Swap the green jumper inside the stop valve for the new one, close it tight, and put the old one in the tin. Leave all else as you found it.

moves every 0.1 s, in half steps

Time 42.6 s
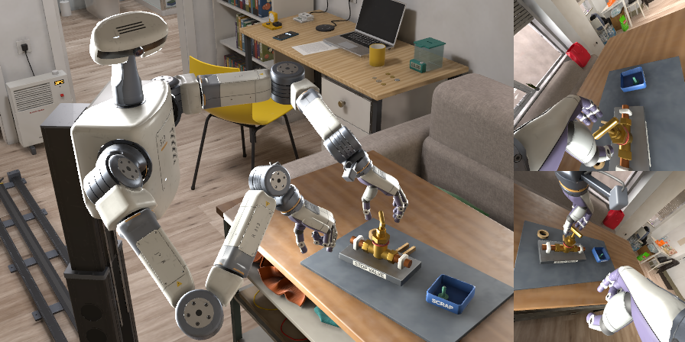C529 R530736589500600500600500504027t515517624i515576626m506543574r490540566l478539559e467735531 L575744631500600500401500512056t515489624i521417626m504419625r487418622l472419610e518684711

L512500510500500502500
L508500503
hold
hold
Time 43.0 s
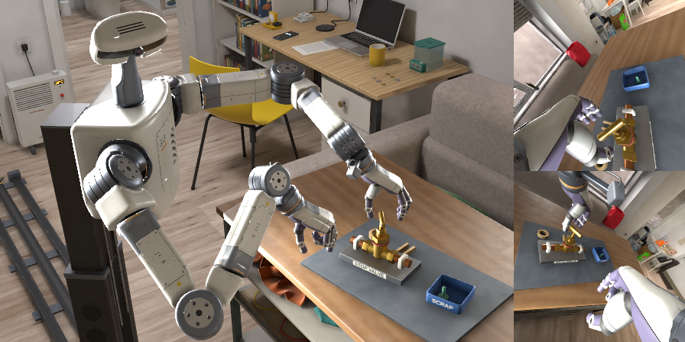C529 R530737589500600500600500504027t515517624i515576626m506543574r490540566l478539559e467735531 L577744633499600500401499512058t515490624i521417626m504417625r487416622l473414609e518684711

hold
L516500501500496500500
L534498504500494498500
L544498504500490498500e506498479
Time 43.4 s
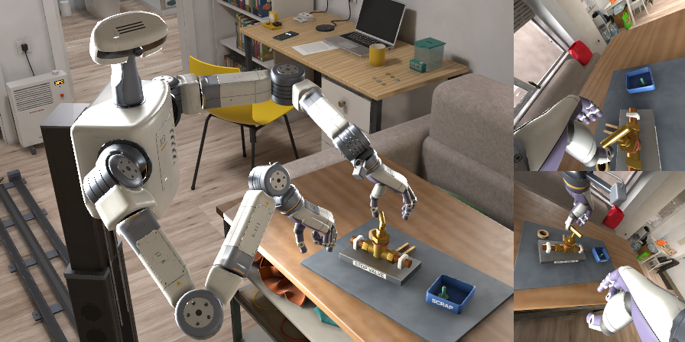C529 R530737589500600500600500504027t515517624i515576626m506543574r490540566l478539559e467735531 L581744633500600500400500509060t515492624i521417626m504417625r487416622l473414609e518684709

L544500502500488500500e507498471
L543500485500486500500t500497500e508502455
L536500468500484500500t500495500e508504441
L515500452500484500500e507502438
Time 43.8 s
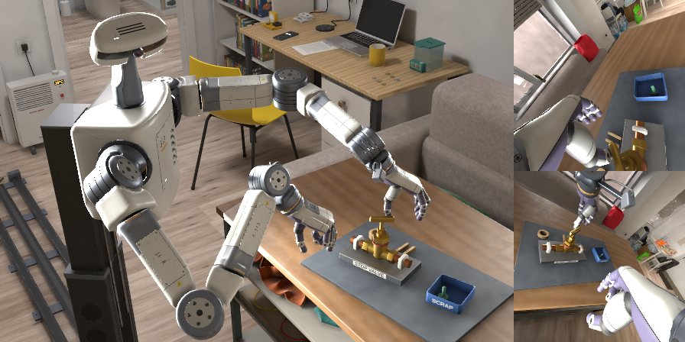C529 R530736589500600500600500504027t515517624i515576626m506543574r490540566l478539559e467735531 L589744630499600500400499498060t512491624i521417626m504417625r487416622l473414609e519684700

L489500449500484498500t503495501e503500450
L462502461500484498500t505497501e501496474
L444502482500484500500
L443502514500484500500t504503500
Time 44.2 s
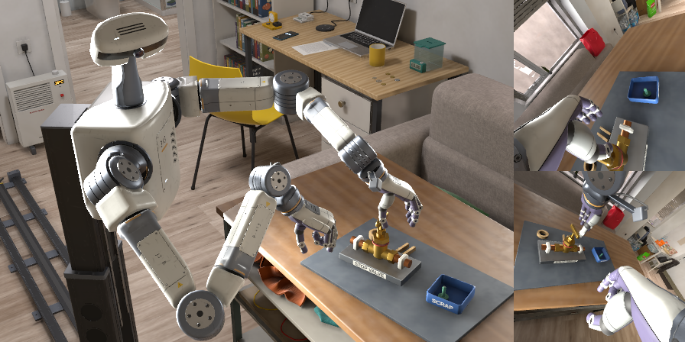C529 R530737589500600500600500504027t515517624i515576626m506543574r490540566l478539559e467735531 L581744623500600500401500487053t516484625i521417626m504417625r487416622l473414609e520684694

L454502541500486500500t502505500
L478500555500486500500t500506500
L503500562500484500500
L530500550500484500500t496504499e497494520
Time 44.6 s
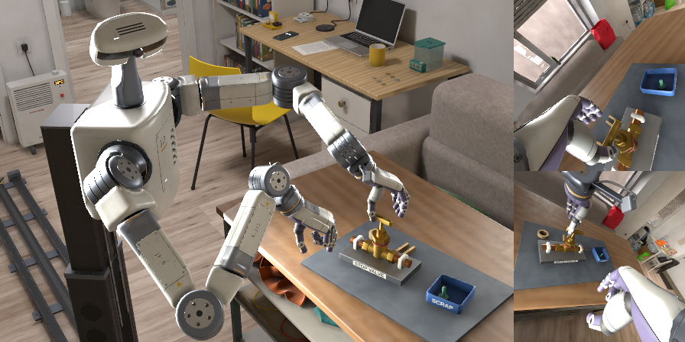C529 R530737589500600500600500504027t515517624i515576626m506543574r490540566l478539559e467735531 L578744634500600500403500475061t520492625i521417626m504417625r487416622l473414609e519684703

L547502533500484500500t495501499
L554500504502486500500t495498499
L549502478500486500500t497494500
L528500458500484500500t499493500
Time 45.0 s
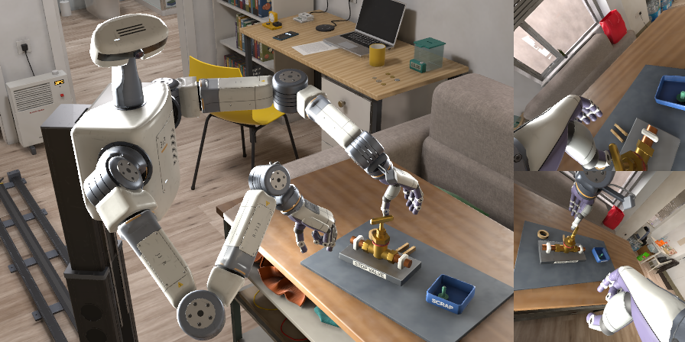C529 R530736589500600500600500504027t515517624i515576626m506543574r490540566l478539559e468735531 L589744635500600500406500465061t511493624i521417626m504417625r487416622l473414609e520684697

L503500448500484500500t502493501
L474500451500486500500t504496501
L453502465500484500500t505499501
L442502494500484500500t505502500e501494508
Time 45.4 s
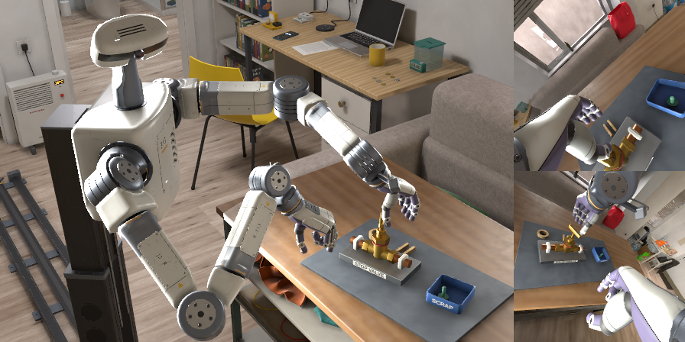C529 R530737589500600500600500504027t515517624i515576626m506543574r490540566l478539559e468736531 L583744626500600500411500454053t515484625i521417626m504417625r487416622l473414609e520685688

L442502520500486500500t503505500e501490529
L459502546500486500500t501506500e500490547
L481502560500484500500t498506500
L512500559500484500500t496504500
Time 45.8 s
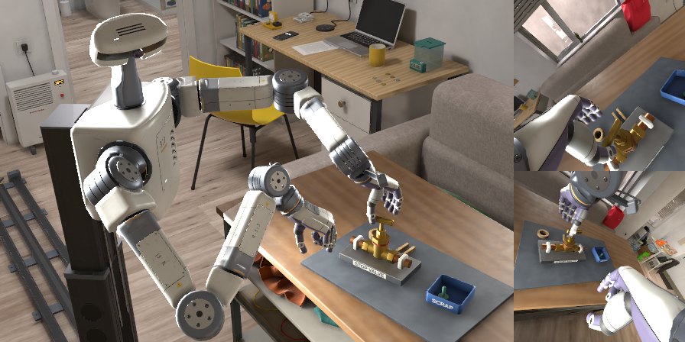C529 R530737589500600500600500504027t515517624i515576626m506543574r490540566l478539559e467735531 L576744636501600500417500444061t519492624i521417626m504417625r487416622l473414609e520683696

L537500545502484500500t495501500
L549502521502486502500t496497500
L552502495500486500500t498495500
L540500469500484500500t500494500
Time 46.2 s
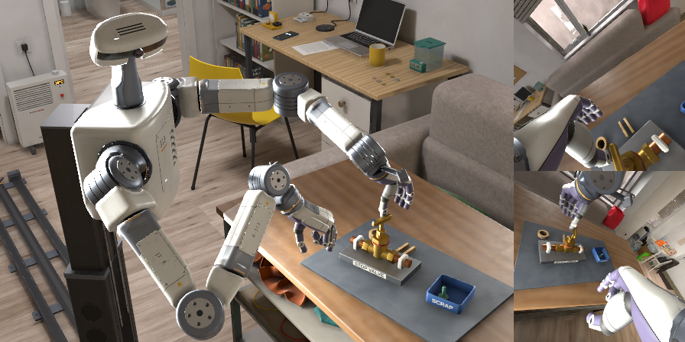C529 R530736589500600500600500504027t515517624i515576626m506543574r490540566l478539559e468735531 L586745639500600500424500435061t511493624i521417626m504417625r487416622l473414609e520685693

L521500453500484500500t503494500
L489502447500486498500t504496500
L464502453500486498500t505499500
L446502474500484500500e500494488
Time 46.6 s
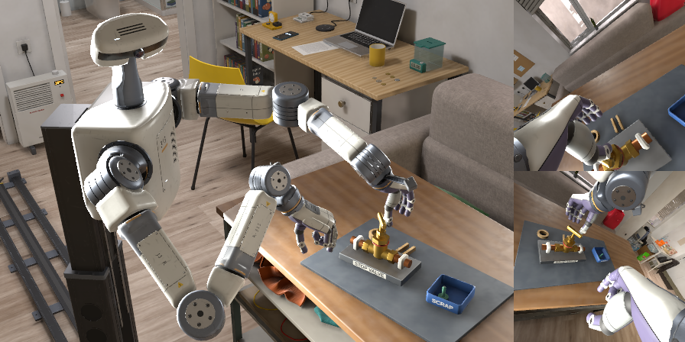C529 R530737589500600500600500504027t515517624i515576626m506543574r490540566l478539559e468735531 L583745629500600500431500427053t516485624i521417626m504417625r487416622l473414609e519687681

L439502499500484500500t503504500
L451500524500486500500t500505500
L467500539500488500500t498505500
L483500538500490502500t496504500
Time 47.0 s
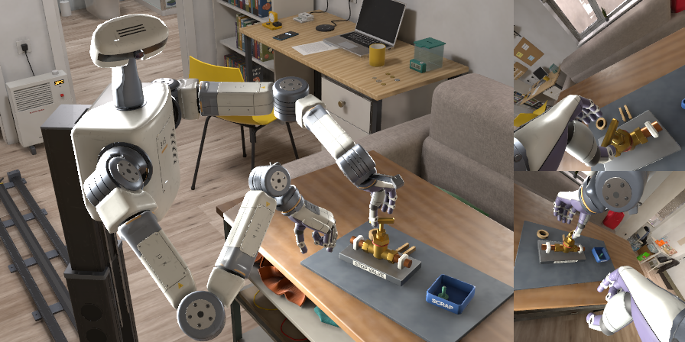C529 R530736589500600500600500504027t515517624i515576626m506543574r490540566l478539559e468736531 L574745634501600500439500421060t519491624i521417626m504417625r487416622l473414609e520686687

L495500526500494502500t496500500i500505500m500506500r500506500l500506500
L502500498i500511500m500512500r500512500l500512500
L505500474i500511500m500512500r500512500l500512500
L503500462i500513500m500512500r500512500l500512500
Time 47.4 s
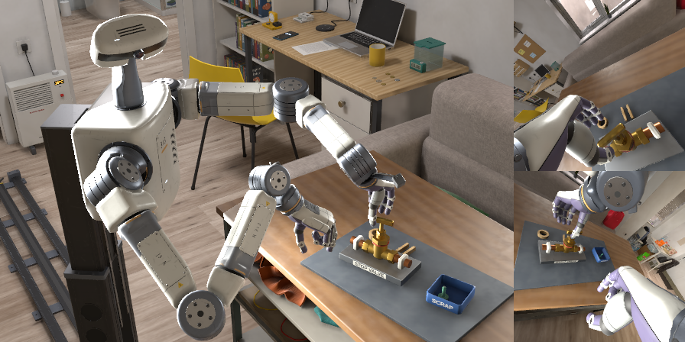C529 R530737589500600500600500504027t515517624i515576626m506543574r490540566l478539559e468736531 L574745633500600500441500420048t515491624i521427626m504428625r487428622l472426609e520686686

L501500462t500493500i500503499m500500499r500505500l500505500
L501500474t501480498i499507498m500502499r500504500l500504500
L500498486t500489500i500504500m500504500r500503500l500503500
Lt499488501i500503501m500504501
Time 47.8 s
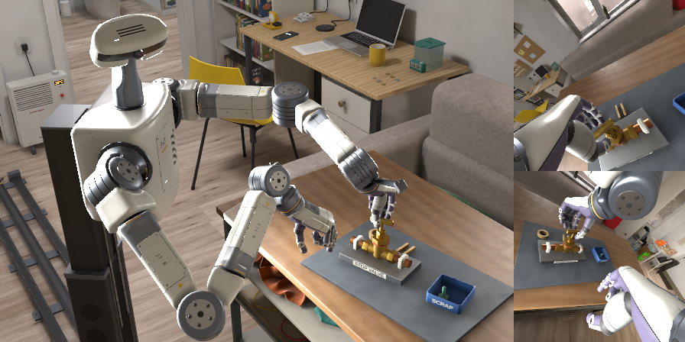C529 R530737589500600500600500504027t515517624i515576626m506543574r490540566l478539559e468736531 L574745628500600500441500420028t516476624i521435625m504433625r487434622l472432609e519687680

Lt499499501i500502501m500504501
Lt499497500i500501500m500502500
Lt500494499i500504499m500503499
Lt500495500i500506500m500505500r500505500l500505500
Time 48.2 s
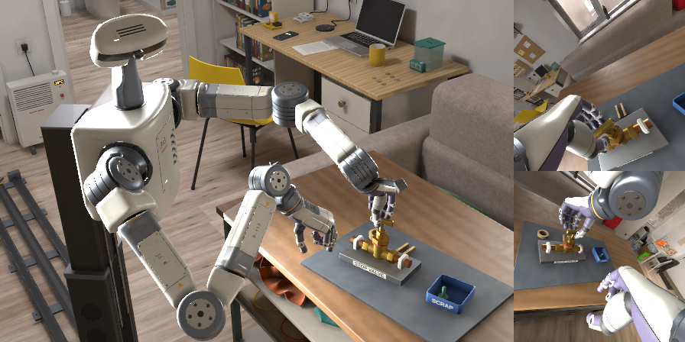C529 R530737589500600500600500504027t515517624i515576626m506543574r490540566l478539559e468736531 L574745628500600500441500420020t515471624i521437625m504436625r487435622l472433609e519687680

Lt500496500m500505500
Lt500497500i500505500m500505500r500506500l500505500
Lt500496500i500500499m500506499r500506500l500505500
Lt500496500m500505500r500506500l500505500
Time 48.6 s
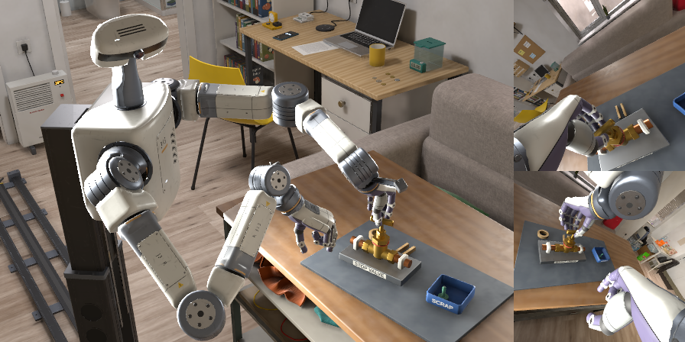C529 R530737589500600500600500504027t515517624i515576626m506543574r490540566l478539559e468736531 L574745628500600500441500420011t515467624i521440625m504442625r487443622l472440609e519687680

Lt500496500m500502500r500506500l500506500
Lt500499500m500501500
Lt501487495i500507498m501504497r501503499
Lt503474489i499514495m501508496
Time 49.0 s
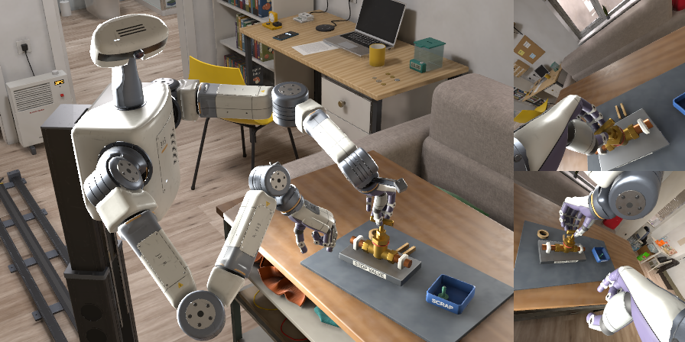C529 R530737589500600500600500504027t515517624i515576626m506543574r490540566l478539559e468736531 L574745628500600500440500420008t515464624i521441625m504443625r487446622l472445609e519687680

Lt504467483i499518493m501511494r501503498
L500500500500502500500t504468484r501506497
L500500500500518500500m500511495
L502500500500538500500i499518493
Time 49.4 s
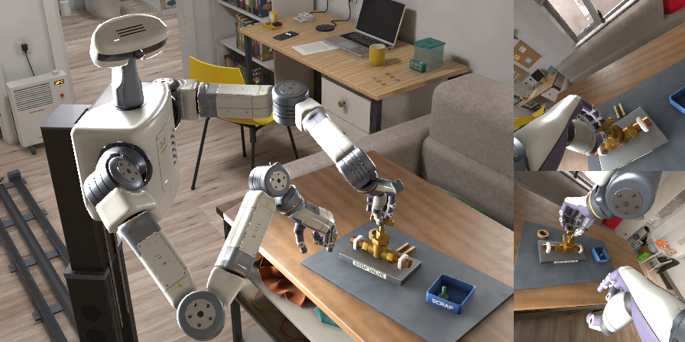C529 R530736589500600500600500504027t515517624i515576626m506543574r490540566l478539559e468736531 L574745628500600500433500426006t517463623i521440625m504444625r488447621l472445609e519686682

L502500500500552500500r500504498e505484550
L502500500500560500500t502469484i499519492r500502499
L502500498500564500500
L500500500500566500500
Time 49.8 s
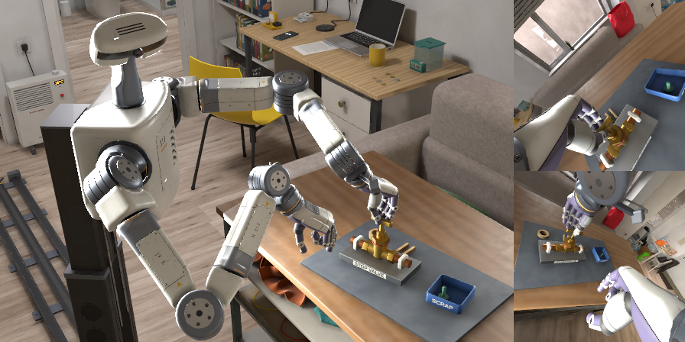C529 R530737589500600500600500504027t515517624i515576626m506543574r490540566l478539559e467735531 L574745628500600500408500462005t517463623i519440625m503445625r488449620l472445609e520684694

L502500500500556500500e497494552
L502500500498544500500t500470485i501520492r500502500
L500500498498538500500
L500500498500536500500
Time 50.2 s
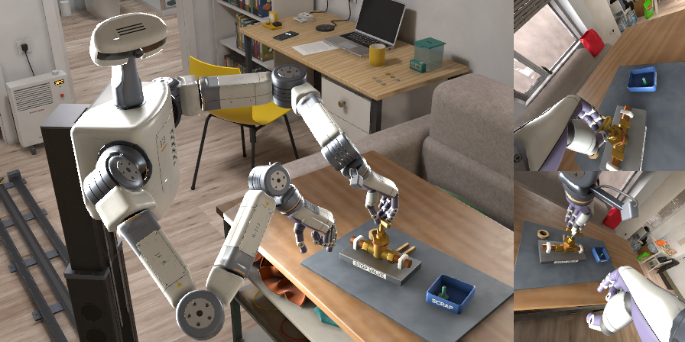C529 R530736589500600500600500504027t515517624i515576626m506543574r490540566l478539559e467735531 L574745629501600500400501494005t518463623i520440625m503446624r488451620l472445609e519683704

L502500498500538502500t498470485m501507496r500499500e495494530
L500500498500538502500i500521491r500498501
L501500496500538500500
L501500496500536500500t496470485m501506497r501500500
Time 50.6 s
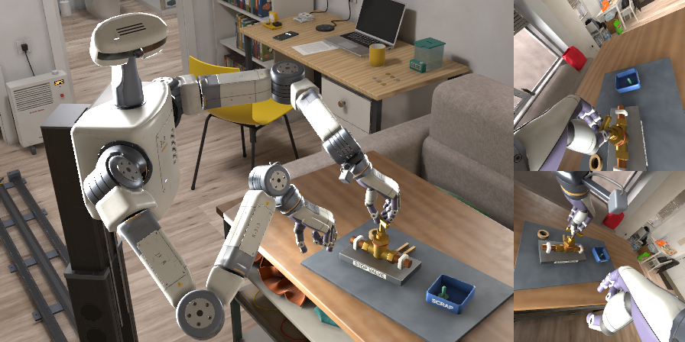C529 R530736589500600500600500504027t515517624i515576626m506543574r490540566l478539559e468735531 L574745629500600500402500521005t520463623i519439625m504447623r488449621l472445609e518683709

L500500498500528500500
L501500496500520500500t494470485i501522491m501504499r500500499
L501500496500516502500t493470485r500502499
L499500496500514502500
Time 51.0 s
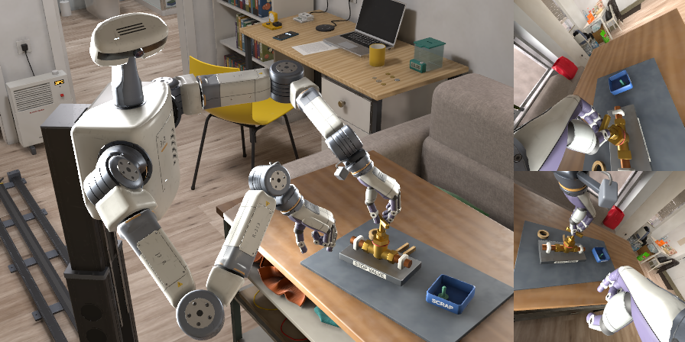C529 R530736589500600500600500504027t515517624i515576626m506543574r490540566l478539559e468735531 L574745629500600500406500534004t521463623i518439625m505448624r488451620l472445609e517684712

L501500496498514500500t491470485i502523490m500503498r500501500
L501500496498514500500
L499500496500514502500
L499500494500514502500t489470484i499521491r500499500
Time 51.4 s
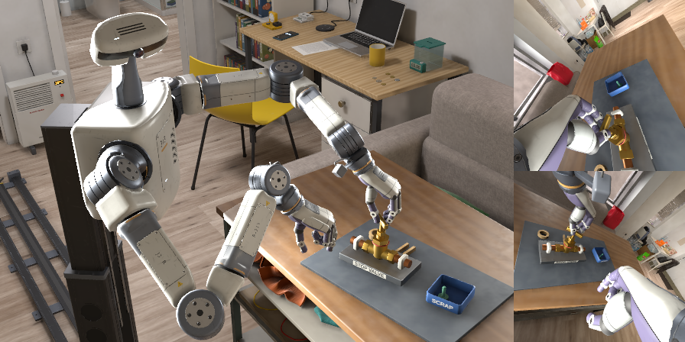C529 R530736589500600500600500504027t515517624i515576626m506543574r490540566l478539559e468735531 L574745629500600500409500542005t522463623i521439626m505449623r488451620l472445609e517684714

L500500498500496500500
hold
Lt489470484i501524489m500502499r500501500
hold
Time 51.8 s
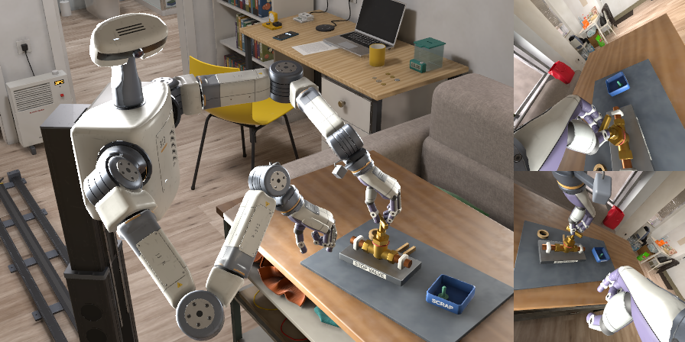C529 R530736589500600500600500504027t515517624i515576626m506543574r490540566l478539559e468735531 L574745629501600500408501539005t521463623i523439626m504448624r488451620l472445609e517684714

Lt488470485i500522491
L498500498t487469484i495518493r500499500
L498500498500502500500
Lt488470484i499523490
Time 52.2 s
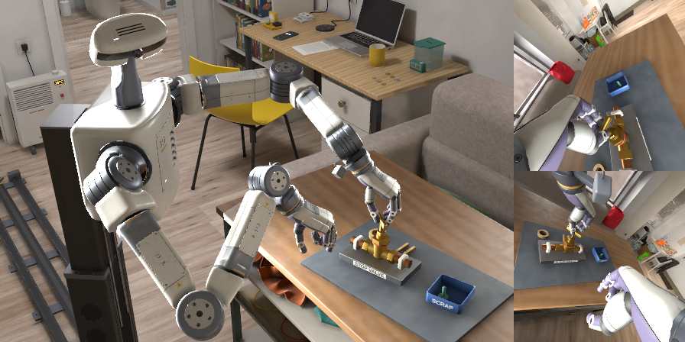C529 R530736589500600500600500504027t515517624i515576626m506543574r490540566l478539559e467735531 L574745629501600500408501539005t519463623i520438626m504446624r488450620l472445609e517684714

hold
L502502502500500500500
Li498521491r500501500
hold
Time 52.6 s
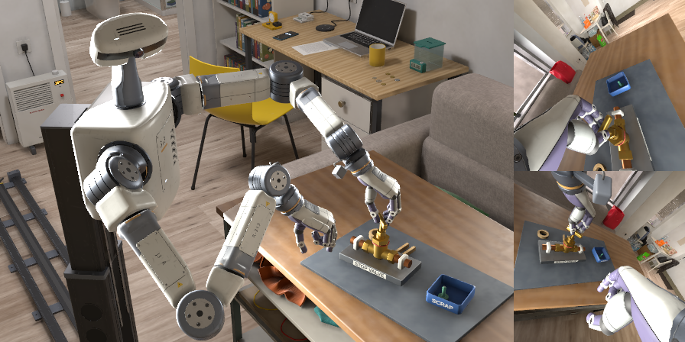C529 R530736589500600500600500504027t515517624i515576626m506543574r490540566l478539559e468735531 L574745629502600500408502538005t519463623i520438626m504446624r488451620l472445609e517684714

Li498523490
Li500524489
Lt490471485i502525489m500505498
L503500505
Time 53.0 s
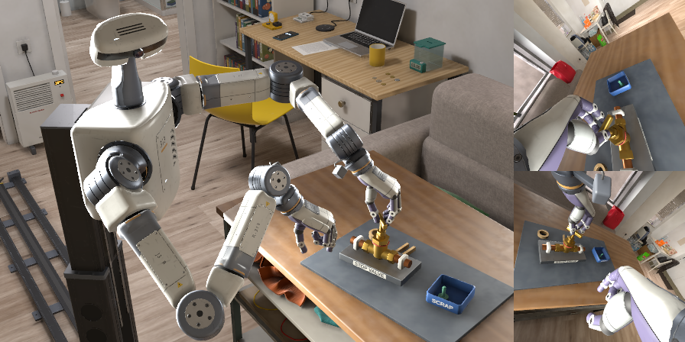C529 R530736589500600500600500504027t515517624i515576626m506543574r490540566l478539559e468735531 L574745629502600500407502538005t521463624i525439626m504448624r488451620l472445609e517684714

Lt488469484i496519492m500502499r500499500
Lt492473488i497516494m500501500
Lt495489496i499507498r500499500
Lt500501500i501500500m500500499l500499500
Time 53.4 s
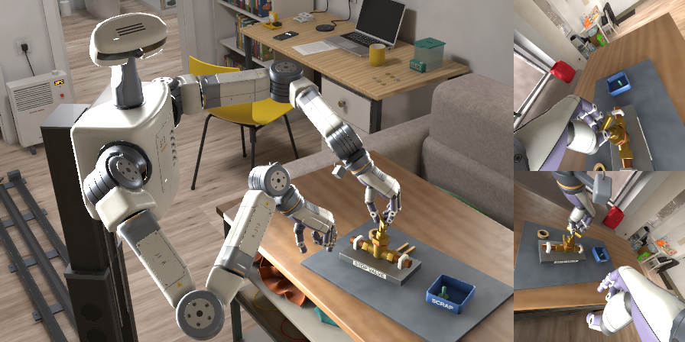C529 R530736589500600500600500504027t515517624i515576626m506543574r490540566l478539559e468735531 L574745629501600500408501538006t521463624i523437626m504447624r488450620l472445609e517684714

Lt500504500i502498500m500498499r500498500l500497500
Lt499505500i502496500m500495500r500496500l500495500
Lt496506500i500495499m500490501r500488501l500492500
Lt495505500i498496499r499488501l500493500
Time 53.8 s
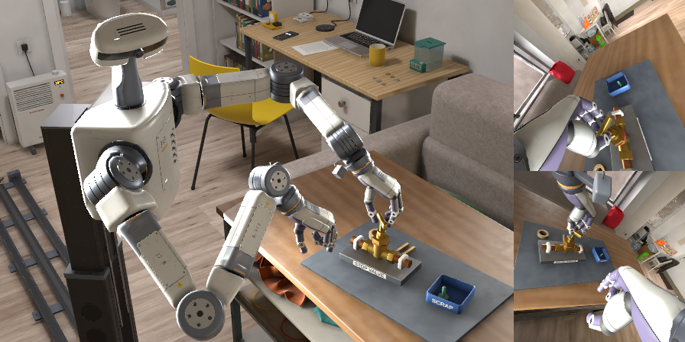C529 R530737589500600500600500504027t515517624i515576626m506543574r490540566l478539559e468735531 L574745629501600500408501539018t519469624i524433625m504440624r488442620l472438609e517684714

Li497498499m500494501r499490501l500493500
Lt497505501i497498500m500493501r500491501l500492500
L500490500t498516501i498487501m500485501r500486501l499482500
L500474500500502502500t499517500i499487500m500485500r500482500l499483500
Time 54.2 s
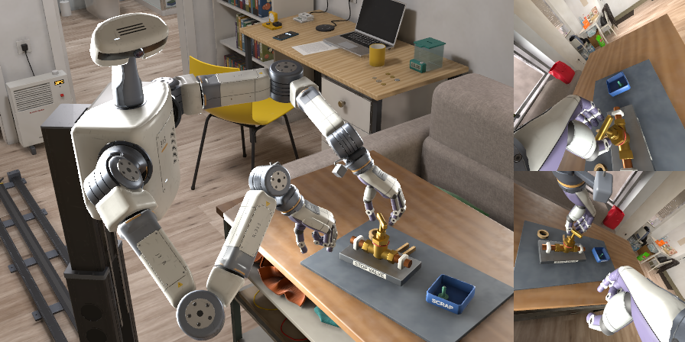C529 R530737589500600500600500504027t515517624i515576626m506543574r490540566l478539559e468735531 L574743629501600500408501539039t516480625i521424626m504427625r488428622l471423610e517684714

L494452509500500502500m500487500r500488500l501487499
L486436524r500493500
L471438552500494500500l501498500
L454452577500490500500e468466576
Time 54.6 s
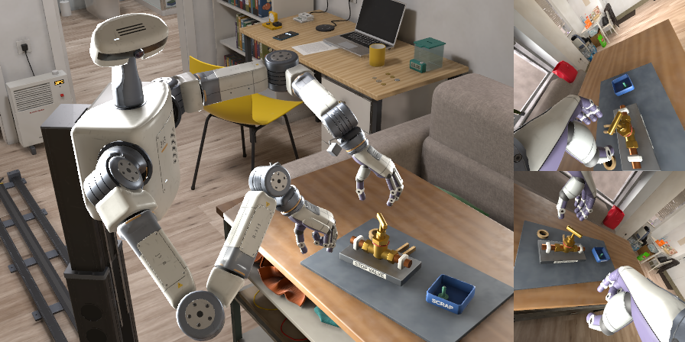C529 R530737589500600500600500504027t515517624i515576626m506543574r490540566l478539559e467735531 L570731637501600500407501537056t516489624i521418625m504418625r488418622l472415609e515679721

L450464587500490500500
L451468581500490502500
L463478560502492502500
L477484539
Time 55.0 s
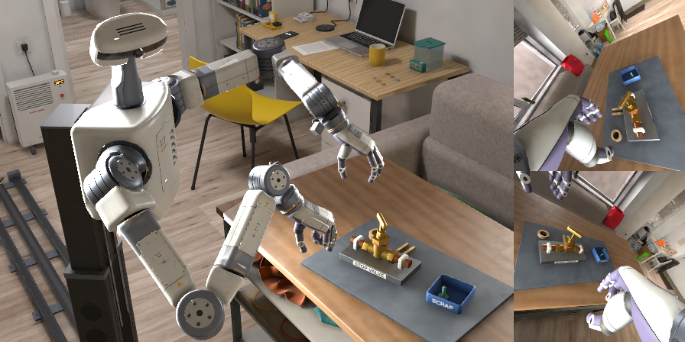C529 R530736589500600500600500504027t515517624i515576626m506543574r490540566l478539559e468735531 L561725652501600500405501531056t516489624i521418625m504418625r488418622l472415609e507675737

L489492516500498502500
L497498506
hold
hold
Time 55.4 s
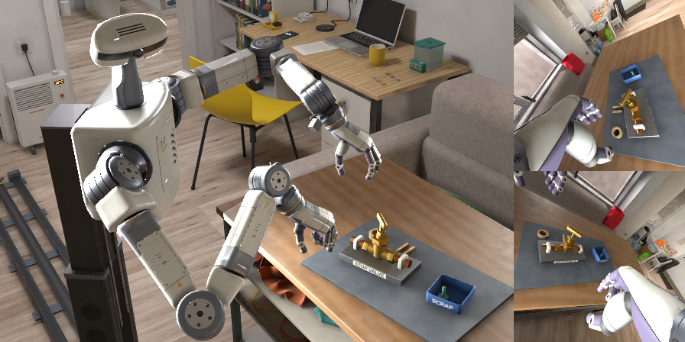C529 R530737589500600500600500504027t515517624i515576626m506543574r490540566l478539559e468735531 L560725653500600499405500530056t516489624i521418625m504418625r488418622l472415609e505674739

hold
hold
hold
hold
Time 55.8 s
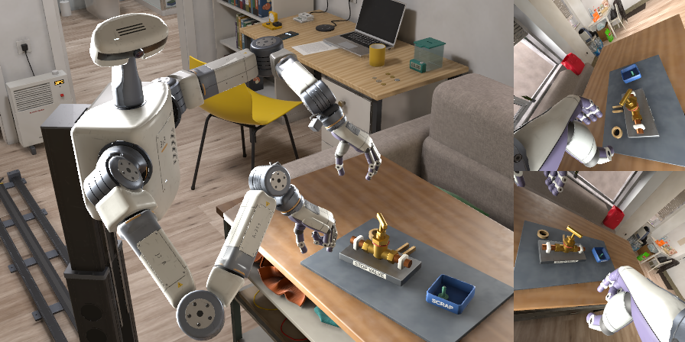C529 R530737589500600500600500504027t515517624i515576626m506543574r490540566l478539559e468735531 L560725653500600499405500530056t516489624i521418625m504418625r488418622l472415609e505674739

hold
hold
hold
hold
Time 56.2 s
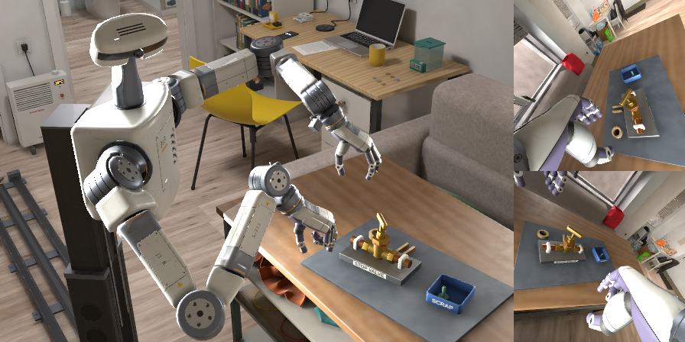C529 R530737589500600500600500504027t515517624i515576626m506543574r490540566l478539559e468735531 L560725653500600499405500530056t516489624i521418625m504418625r488418622l472415609e505674739

done
